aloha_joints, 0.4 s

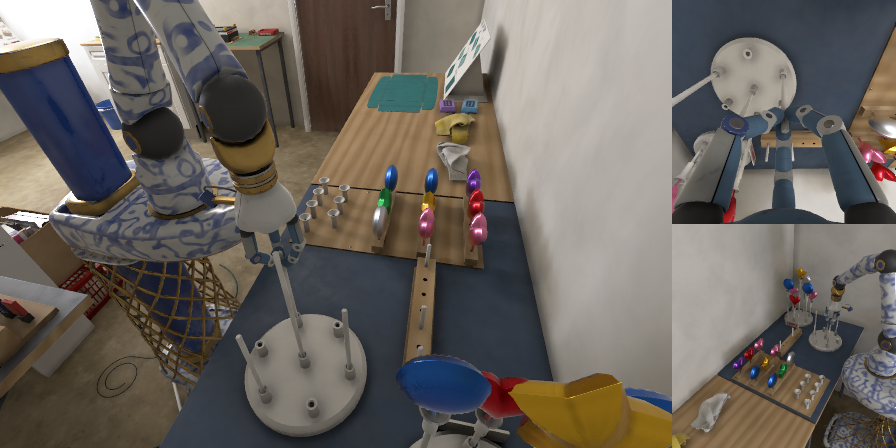R joints 16 13 -17 119 8 48 -98, 391 -188 209, 3 2 -100, 49 87 4, 3, tips 0 -9 147, 9 4 147, -8 4 148. Torso joints 574. Base. Camera 601 -533 600, -23 73 -64, 97 24 -7
[0.279, 0.233, -0.293, 2.074, 0.142, 0.833, -1.711, 0.02, 0.000, -0.009, 0.147, 0.009, 0.004, 0.147, -0.008, 0.004, 0.148, 0.574, 0.000, 0.000, 0.000]

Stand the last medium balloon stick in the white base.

[0.287, 0.266, -0.285, 2.096, 0.159, 0.779, -1.726, 0.00, 0.000, -0.003, 0.144, -0.007, -0.001, 0.139, 0.006, -0.001, 0.139, 0.574, 0.000, 0.000, 0.000]
